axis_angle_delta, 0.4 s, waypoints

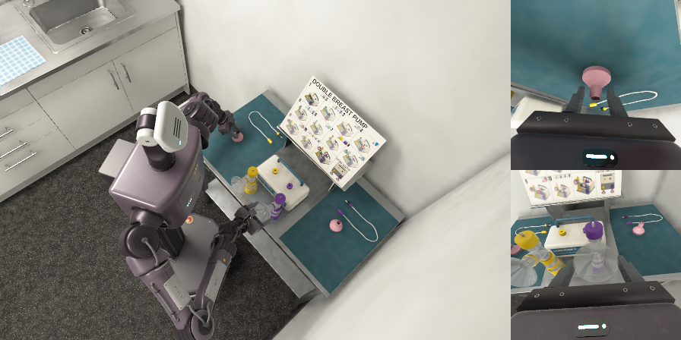R 370 110 200, 43 72 -55, 85 -52 0, 80. L 108 528 49, 56 12 -82, -21 98 0, 42. Base. Camera 396 -375 1553, -8 44 -90, 95 31 7

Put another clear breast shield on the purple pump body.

right position: 0.5 1.0 -0.5; rotation: -0.98 0.20 -0.04 0.5; gripper: 7.6
left position: 0.0 0.0 0.0
base: 0.0 0.0 0.0
